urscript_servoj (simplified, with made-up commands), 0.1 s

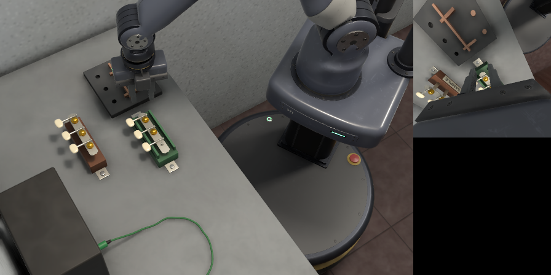R joints 52 40 96 0 44 85, 320 -336 82, 0 0 -100, -68 73 0, 28. Torso joints 534. Camera 904 104 1116, -46 -22 -86, -48 88 4
servoj([0.9134, 0.6996, 1.6715, 0.0005, 0.7671, 1.4806])
rq_move(190)
set_torso([0.534])

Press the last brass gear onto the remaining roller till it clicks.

servoj([0.9834, 0.7175, 1.6658, 0.0001, 0.7554, 1.5679])
